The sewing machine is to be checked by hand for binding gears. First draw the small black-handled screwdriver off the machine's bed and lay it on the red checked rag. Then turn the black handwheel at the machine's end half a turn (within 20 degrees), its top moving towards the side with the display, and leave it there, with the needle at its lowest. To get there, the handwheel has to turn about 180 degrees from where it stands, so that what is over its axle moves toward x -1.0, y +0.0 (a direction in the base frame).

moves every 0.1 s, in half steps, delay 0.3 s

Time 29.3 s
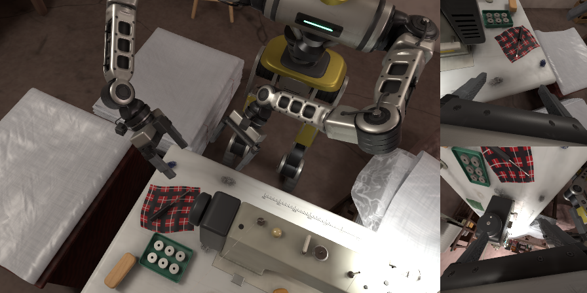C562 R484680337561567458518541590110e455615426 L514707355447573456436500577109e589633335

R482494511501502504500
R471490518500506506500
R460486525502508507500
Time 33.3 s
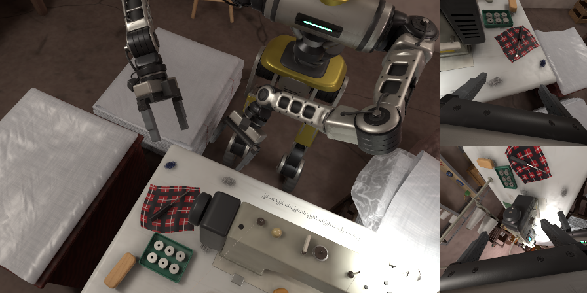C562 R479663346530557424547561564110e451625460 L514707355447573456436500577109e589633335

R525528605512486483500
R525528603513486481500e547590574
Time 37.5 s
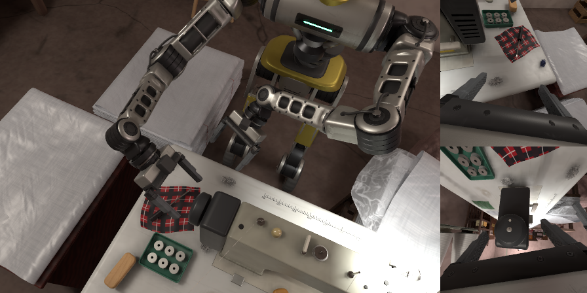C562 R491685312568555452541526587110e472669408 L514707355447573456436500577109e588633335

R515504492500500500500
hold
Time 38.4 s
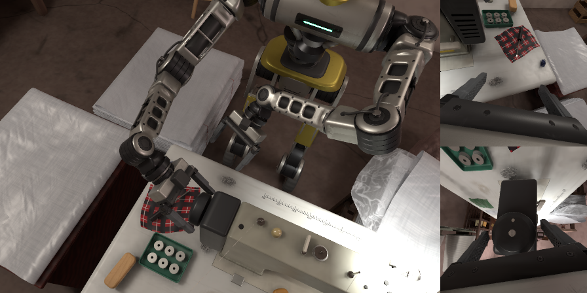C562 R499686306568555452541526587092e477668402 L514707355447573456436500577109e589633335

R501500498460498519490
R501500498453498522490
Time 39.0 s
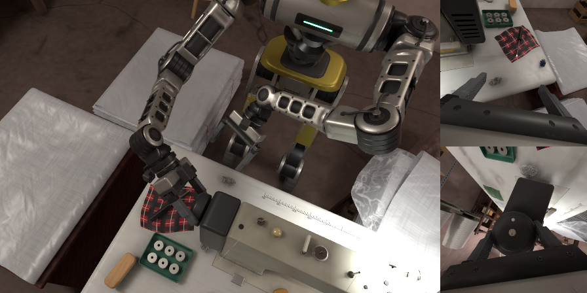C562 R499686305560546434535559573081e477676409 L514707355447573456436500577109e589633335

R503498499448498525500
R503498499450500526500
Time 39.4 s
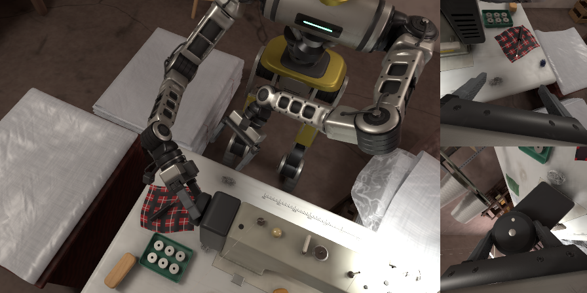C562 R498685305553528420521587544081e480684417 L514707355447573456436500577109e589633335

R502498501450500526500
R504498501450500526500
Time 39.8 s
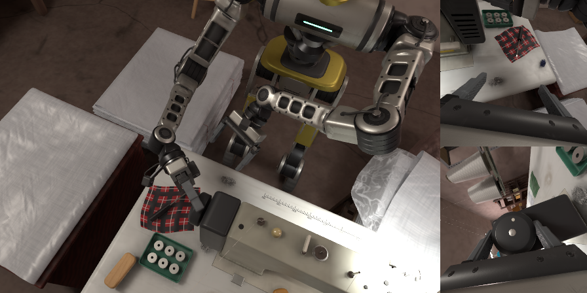C562 R498684304550505413505600508081e488692421 L514707355447573456436500577109e589633335

R504500501479500512500
hold
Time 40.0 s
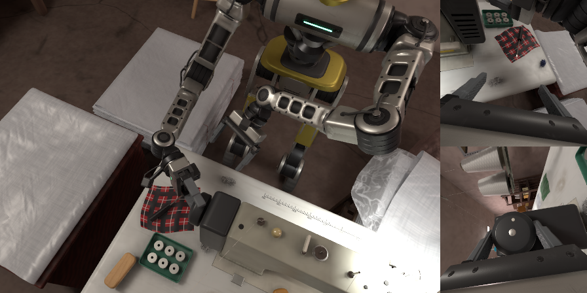C562 R498684304550493413496599490081e493694420 L514707355447573456436500577109e589633335

R504502501497498503500
hold
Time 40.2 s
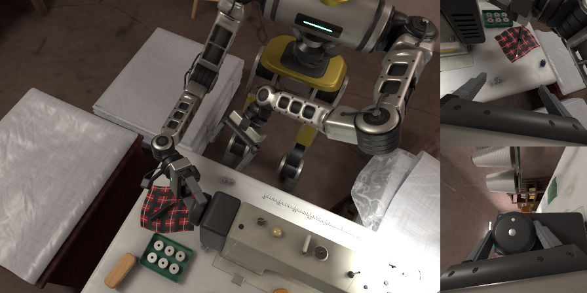C562 R498684304550486414491597479081e497695419 L514707355447573456436500577109e589633335

hold
R504502501501498503529
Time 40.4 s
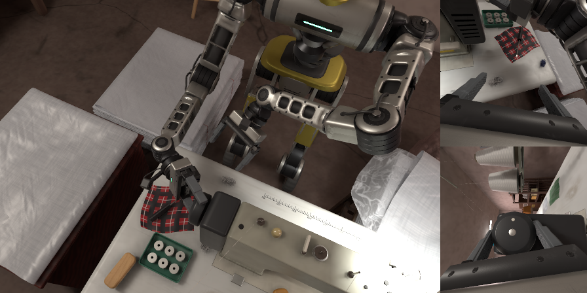C562 R498684304550485415490597477081e498695418 L514707355447573456436500577109e589633335

hold
hold
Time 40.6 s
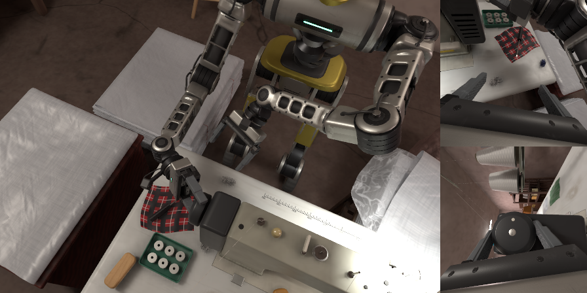C562 R498684304550484415490597476081e498695418 L514707355447573456436500577109e589633335

R500500500500500500500
R500500500503500499500
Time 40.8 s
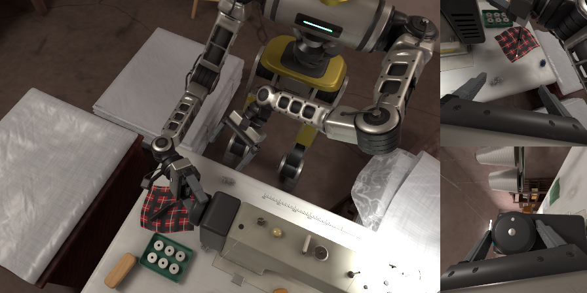C562 R499684305551485415489597476105e498695418 L514707355447573456436500577109e589633335

R500500500508500496500
R500502500517500493500
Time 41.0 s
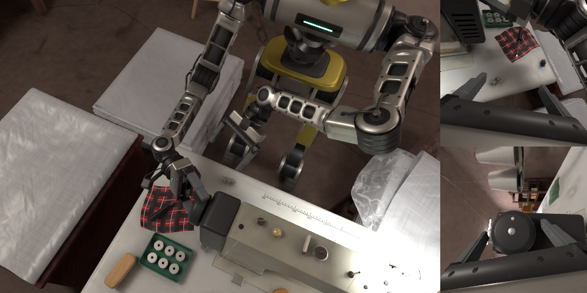C562 R499684305551485415489597476110e498695418 L514707355447573456436500577109e589633335

R501502498532500485500
R499502497547500478500
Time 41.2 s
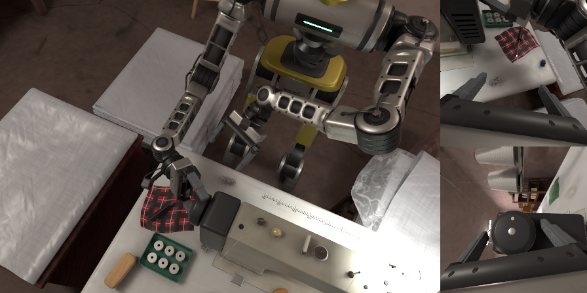C562 R499684305551486415490597478110e498696418 L514707355447573456436500577109e589633335

R498502499555500474500e437470511
R499504502557500472500
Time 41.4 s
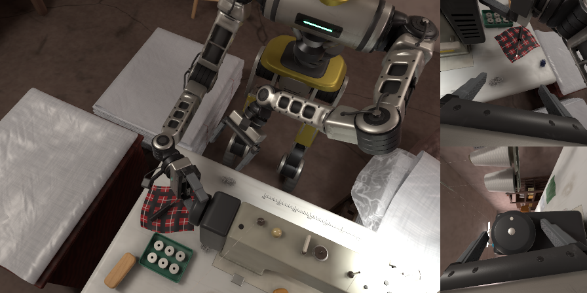C562 R499684305550491414493599486110e497695419 L514707355447573456436500577109e589633335

R499504502560500471500
R501504503560500469500
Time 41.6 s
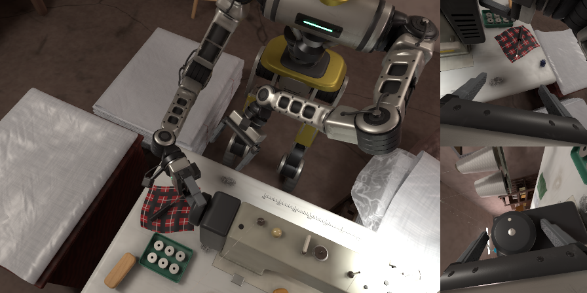C562 R499684304550503413502600504110e492694421 L514707355447573456436500577109e589633335

R501504503560500469500
R501504503560500471500
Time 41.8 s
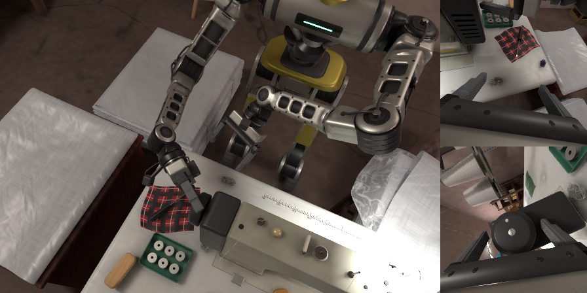C562 R499685305551516415511596525110e485690421 L514707355447573456436500577109e589633335

R501504503560500471500
R501504503560500471500
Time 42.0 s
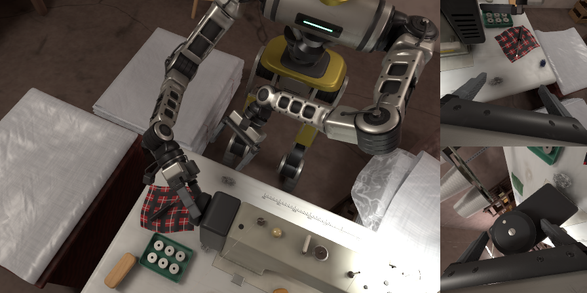C562 R499685305553529421521586546110e480685419 L514707355447573456436500577109e589633335

R503502503557500472500
R501500503552500475500
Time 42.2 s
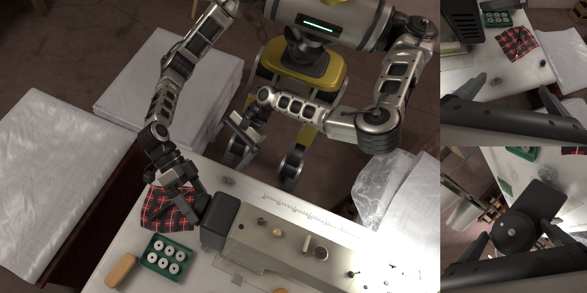C562 R499686305557540428530572563110e478681415 L514707355447573456436500577109e589633335

R501500503540500481500
R502500501525500489500
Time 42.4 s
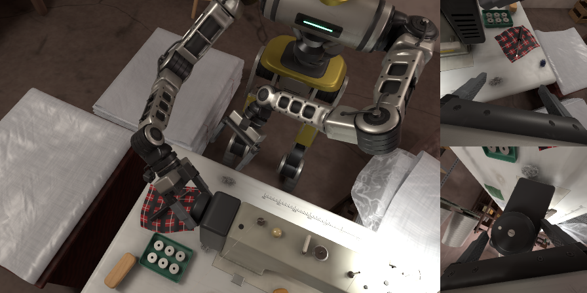C562 R499686305560547436535557574110e476676410 L514707355447573456436500577109e589633335

R502500501512500495500
hold
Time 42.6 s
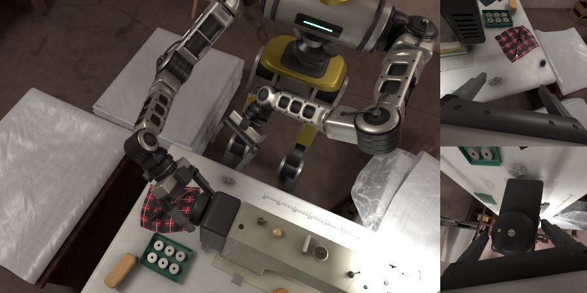C562 R499686306565553446539538584110e477671405 L514707355447573456436500577109e589633335

hold
hold
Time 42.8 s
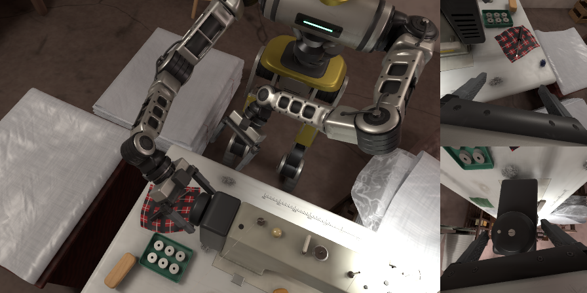C562 R499686306568555452541526587110e477668402 L514707355447573456436500577109e588633335

R500502500500500500460
R500500500500500500460
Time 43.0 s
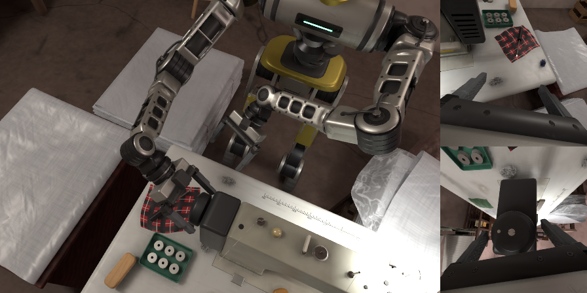C562 R499686306568556452541525588110e477668402 L514707355447573456436500577109e589633335

R500500500500500500460
R499500502500498500460
R499500502500498500490
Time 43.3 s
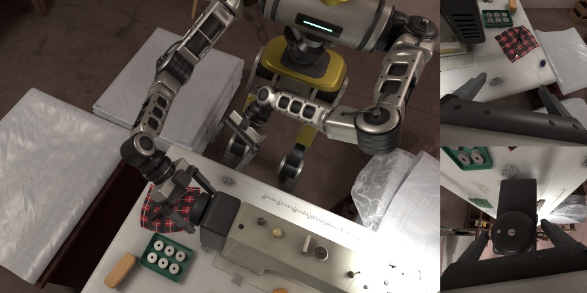C562 R499686306568556452541526588108e477668402 L514707355447573456436500577109e589633335

R499500502500498500490
R499500502495498503490
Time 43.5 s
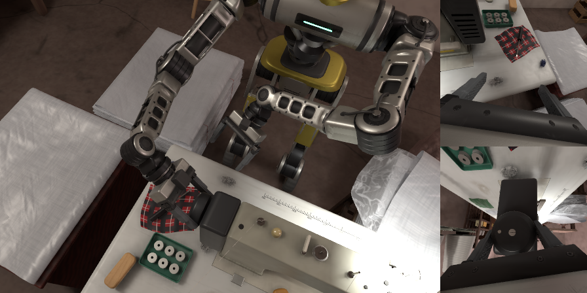C562 R499686306568555452541526587081e477668402 L514707355447573456436500577109e589633335

R499500502490498505500
R499500502478498510500
R498500499465498516500
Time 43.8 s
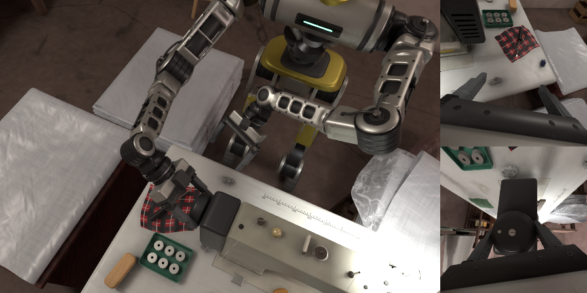C562 R499686305568555452541526587081e477668401 L514707355447573456436500577109e589633335

R498500499455500521500
R498500499450500524500e495536547
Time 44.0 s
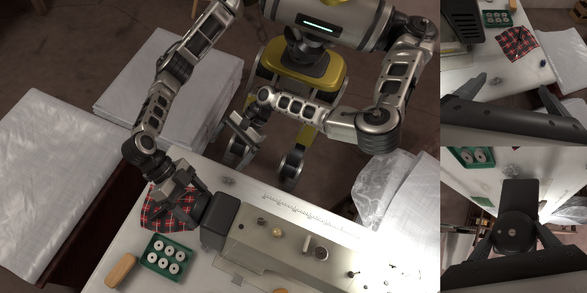C562 R499686305566554449541531586081e477669403 L514707355447573456436500577109e589633335

R498498499450500526500
R498498499450500526500
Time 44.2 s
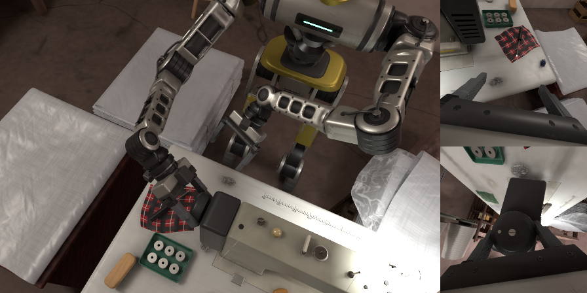C562 R499686305563551441538546580081e477672406 L514707355447573456436500577109e589633335

R498498499448500525500
R500498500447500527500
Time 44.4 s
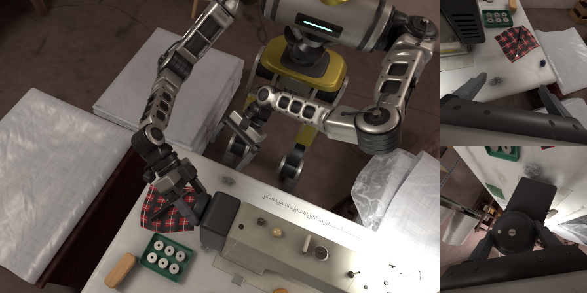C562 R499686305559544432533563570081e476676411 L514707355447573456436500577109e589633335

R500498500447500527500
R500498500448500525500
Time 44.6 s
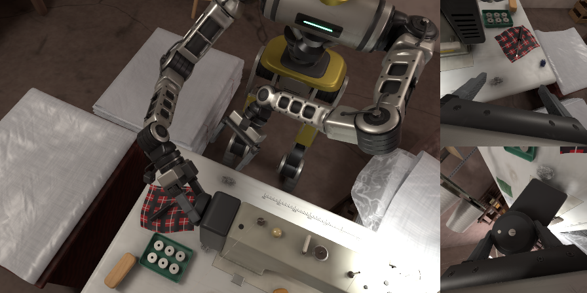C562 R499685305555536425527578557081e477680415 L514707355447573456436500577109e589633335

R499498502450500526500
R499498502450500526500
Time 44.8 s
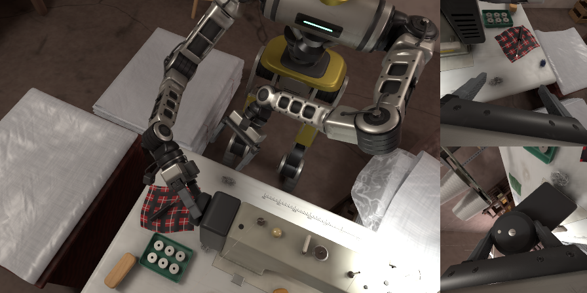C562 R499685304552525419519589540081e480684418 L514707355447573456436500577109e589633335

R499498502450500526500
R501498503452500524500
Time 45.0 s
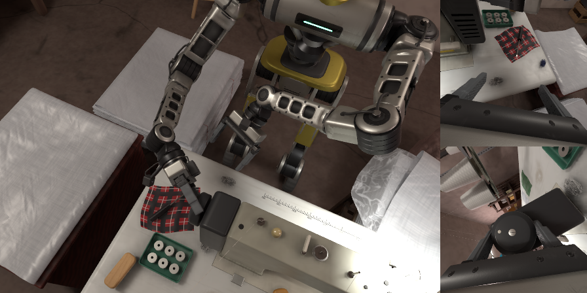C562 R499685304551514415511597522081e483688421 L514707355447573456436500577109e589633335

R501498503460502521500
R501500503472502516500
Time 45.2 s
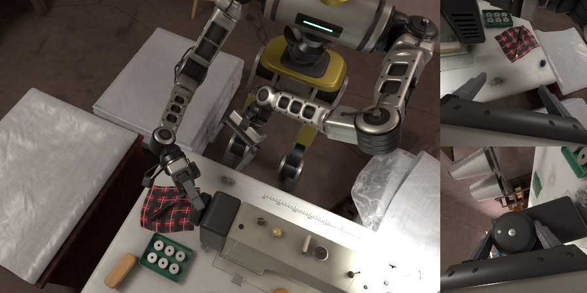C562 R499684304550502414502600504081e488692421 L514707355447573456436500577109e589633335

R501500503484500510500
hold
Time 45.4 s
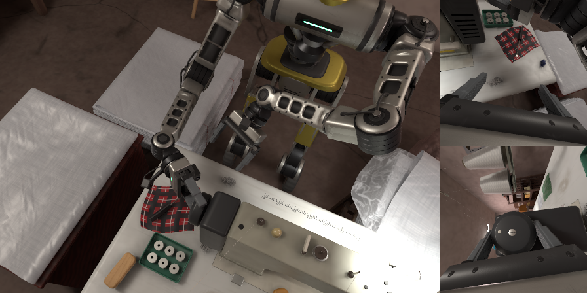C562 R499684304550494414496599490081e493694420 L514707355447573456436500577109e589633335

hold
R501502503499500502500
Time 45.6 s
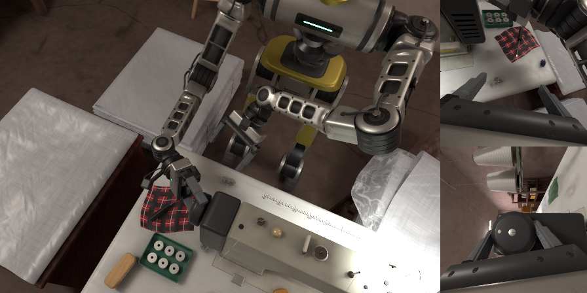C562 R499684304550485415490597478081e497695419 L514707355447573456436500577109e588633335

hold
hold
R501502503501500503529
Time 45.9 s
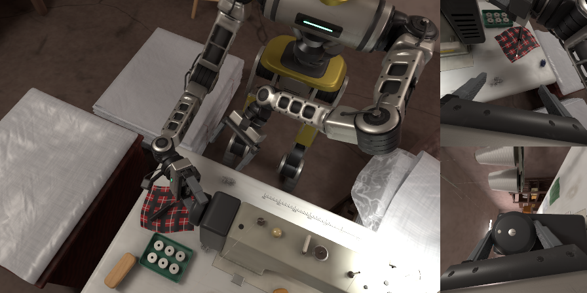C562 R499684304550485415490597477081e497695418 L514707355447573456436500577109e589633335

hold
hold
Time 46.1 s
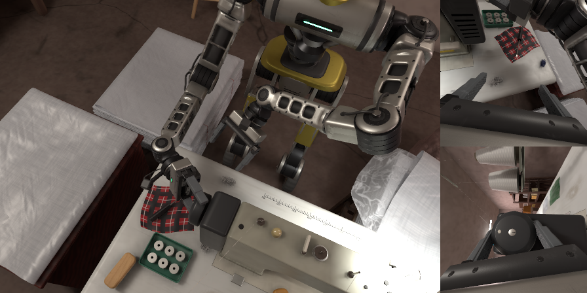C562 R499684304550484415490597476081e498695418 L514707355447573456436500577109e589633335

hold
R494500504503500499500
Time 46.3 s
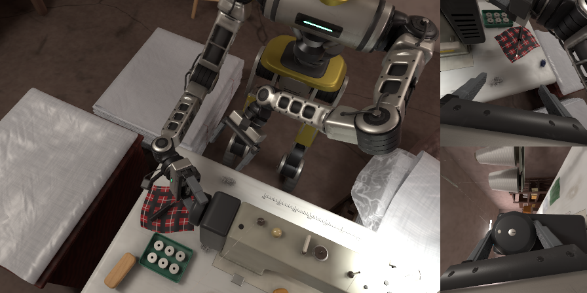C562 R499684304550485415490597476083e498695418 L514707355447573456436500577109e589633335

R485498514505500497500
R471498531513500494500
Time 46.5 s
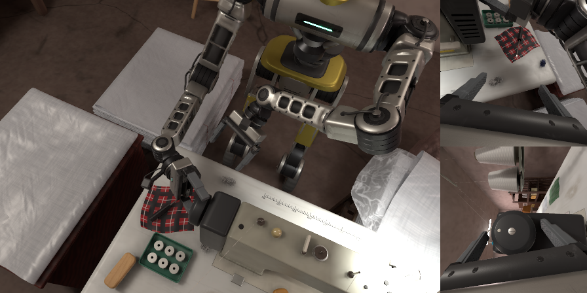C562 R499684305551485415489597477110e497695418 L514707355447573456436500577109e589633335

R454496550522500490500
R443496566527500488500
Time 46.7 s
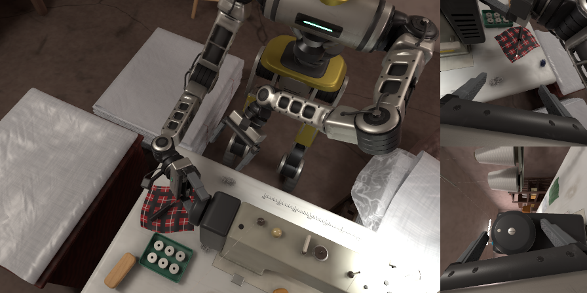C562 R498684305551486415489597477110e497695419 L514707355447573456436500577109e588633335

R437496572528500486500
R437496570528500484500
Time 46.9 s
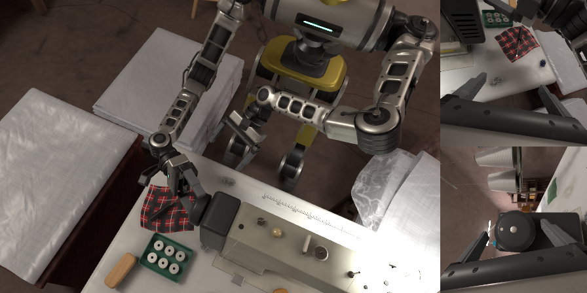C562 R496684308550488414491598481110e495695422 L514707355447573456436500577109e588633335

R440494569528500486500
R451496560525498489500e454472552
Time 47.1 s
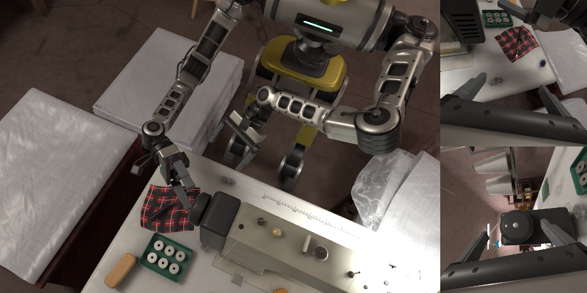C562 R490683315550495413495600491110e489695429 L514707355447573456436500577109e589633335

R466496541518498491500e465476535
R481498521510500495500
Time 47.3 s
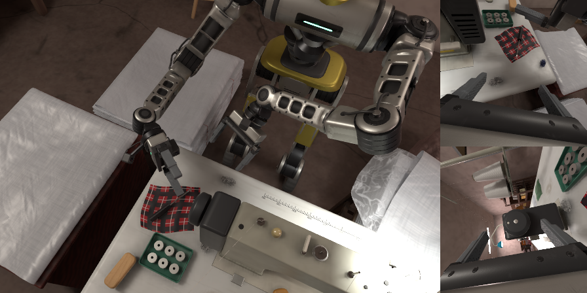C562 R483683322549501413501600502110e483693436 L514707355447573456436500577109e589633335

hold
R499500502
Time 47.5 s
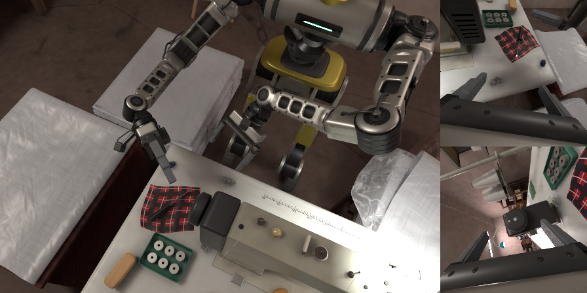C562 R477682329550507414505599512110e478690442 L514707355447573456436500577109e589633335

hold
R500500500
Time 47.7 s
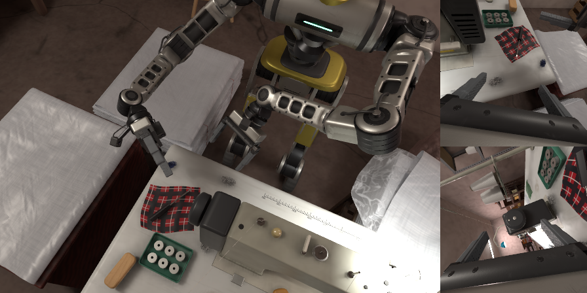C562 R475682332550510414507598516110e476688444 L514707355447573456436500577109e589633335

hold
hold
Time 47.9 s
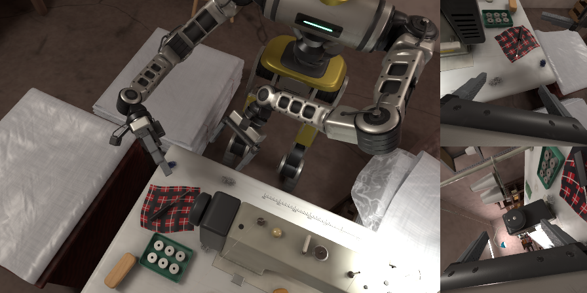C562 R474682332550510414507598516110e476688444 L514707355447573456436500577109e589633335

hold
hold
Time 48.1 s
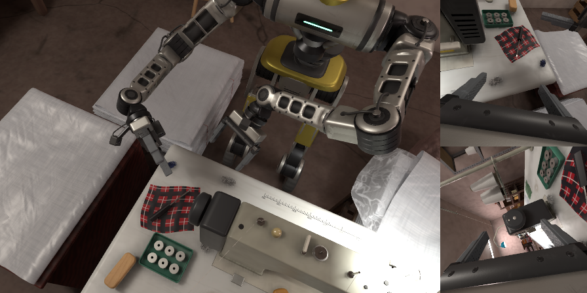C562 R475682332550510414507598516110e476688444 L514707355447573456436500577109e589633335

hold
hold
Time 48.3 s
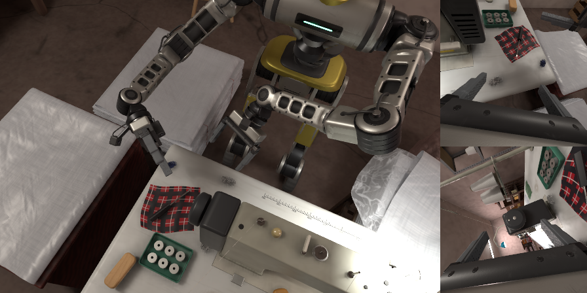C562 R474682332550510414507598516110e476688444 L514707355447573456436500577109e589633335

hold
hold
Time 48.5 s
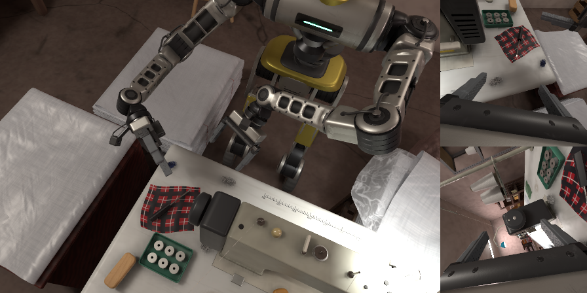C562 R474682332550510414507598516110e476688444 L514707355447573456436500577109e589633335

done
